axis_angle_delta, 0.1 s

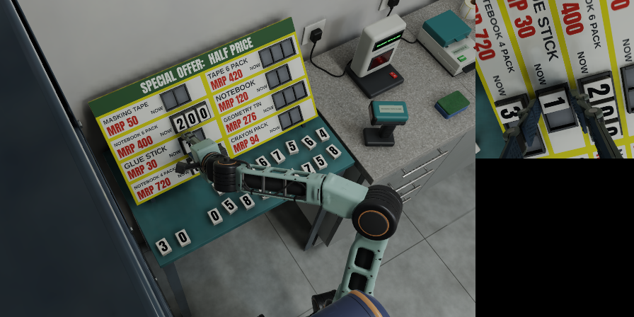R 620 206 132, 75 14 -64, 63 11 76, 50. Base. Camera -84 331 1334, 45 -17 -87, -33 -94 2

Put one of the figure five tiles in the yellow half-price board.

position: -1.4 -0.3 1.0; rotation: -0.17 0.99 0.00 0.5
base: 0.0 0.0 0.0
